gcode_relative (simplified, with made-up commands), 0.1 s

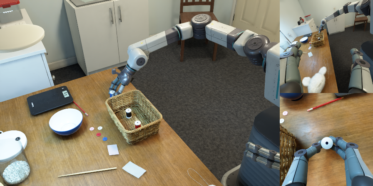R 650 -644 43, 62 -11 -78, -17 -99 0, 9, tips 0 -12 145, 12 13 146, -12 14 146. L 491 116 310, 0 -96 -26, -95 8 -29, 126, tips 0 75 145, 12 -74 147, -12 -74 147. Camera 985 351 847, -35 -71 -61, -88 47 -4

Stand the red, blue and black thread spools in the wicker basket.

T1 G91 G1 X0.3 Y1.0 Z11.4 A0.0 B-0.1 C-1.0 S0.0
